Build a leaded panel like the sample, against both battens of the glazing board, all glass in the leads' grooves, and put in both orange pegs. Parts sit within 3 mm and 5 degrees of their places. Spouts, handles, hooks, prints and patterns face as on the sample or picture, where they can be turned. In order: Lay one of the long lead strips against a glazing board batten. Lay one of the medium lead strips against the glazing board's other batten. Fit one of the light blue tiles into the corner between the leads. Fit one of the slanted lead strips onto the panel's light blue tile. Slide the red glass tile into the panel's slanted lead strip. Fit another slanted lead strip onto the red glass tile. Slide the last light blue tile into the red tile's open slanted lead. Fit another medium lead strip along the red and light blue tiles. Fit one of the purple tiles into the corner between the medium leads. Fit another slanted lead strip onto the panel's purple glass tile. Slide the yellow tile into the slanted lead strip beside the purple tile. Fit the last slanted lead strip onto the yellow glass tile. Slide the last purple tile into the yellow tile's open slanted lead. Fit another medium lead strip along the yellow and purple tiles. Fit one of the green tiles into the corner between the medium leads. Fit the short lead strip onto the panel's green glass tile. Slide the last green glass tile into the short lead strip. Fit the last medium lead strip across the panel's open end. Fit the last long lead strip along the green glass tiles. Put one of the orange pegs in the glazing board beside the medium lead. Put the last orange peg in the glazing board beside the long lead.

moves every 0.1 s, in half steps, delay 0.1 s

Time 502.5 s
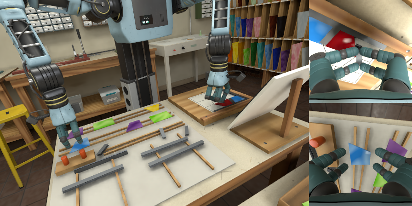C525 R420578363500600500450500587054t519465618i519535618m481535618r481465617e393461401 L552578402500600500435500424000t519506608i519489608m481489609r481506608e565471457

hold
L501500504
hold
hold
L503510505e506516501
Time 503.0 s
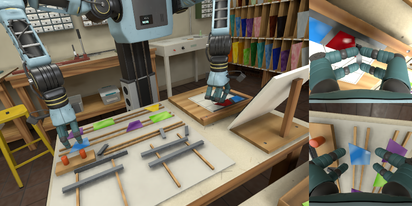C525 R420578363500600500450500587054t519465618i519535618m481535618r481465617e393461401 L552578402500600500435500424000t519506609i519489608m481490608r481506609e565471457

L505522505502500500500e511532504
L507528506e512540502
L507526506e508534502
L509520506e509526504
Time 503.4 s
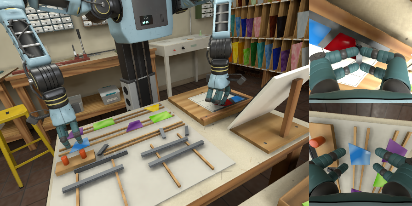C525 R420578363500600500450500587054t519465618i519535618m481535618r481465617e393461401 L553582402500600501435500424000t519506609i519489608m481490608r481506609e566474458

L511514508e511518506
Le511514506
hold
hold
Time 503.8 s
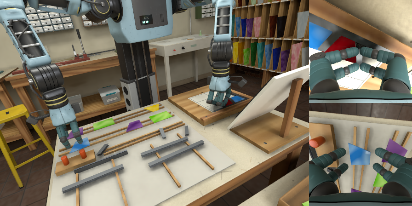C525 R420578363500600500450500587054t519465618i519535618m481535618r481465617e393461401 L554584403500600500435500424000t519506609i519489608m481490608r481506609e568477458

hold
hold
L502500502
hold
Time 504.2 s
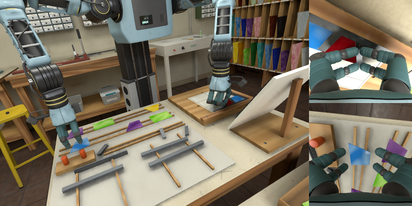C525 R420578363500600500450500587054t519465618i519535618m481535618r481465617e393461401 L554584403500600500435500424000t519506608i519489608m481490608r481506609e569478459

hold
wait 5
Lt500499499i500502498m500503498r500497498
Lt500499500i500501500m500501500r500499500
Lt500501500i500499500m500499500r500501500
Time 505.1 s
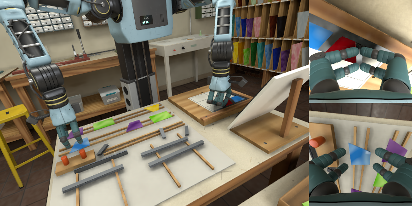C525 R420578363500600500450500587054t519465618i519535618m481535618r481465617e393461401 L554584403500600500435500424000t519506608i519489608m481490608r481506609e569478459

Lt500504500i500496500m500496500r500504500
Lt500507500i500494500m500494500r500507500
Lt500513500i500490500m500491500r500513500
Lt500511501i500495501m500495501r500509501
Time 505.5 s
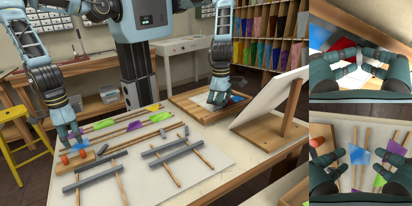C525 R420578363500600500450500587054t519465618i519535618m481535618r481465617e393461401 L554584403500600501435500424008t519510608i519485608m481486608r481511609e569478459

L500498502t500510501r500506500
L500498502t500507502i500501501
L502492502
L502486502t500504502e507498504
